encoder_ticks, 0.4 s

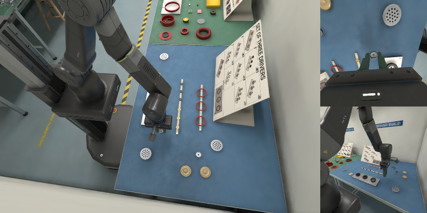R joints 14 44 104 0 32 76, 445 -166 65, 1 0 -100, -100 1 -1, 23. Torso joints 493. Base. Camera 551 -449 840, -14 46 -88, 99 13 -9
2210,2544,3232,2044,2410,2916,23,493,0,0,2048

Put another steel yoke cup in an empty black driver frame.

2062,2505,3351,2049,2332,3061,17,493,0,0,2048
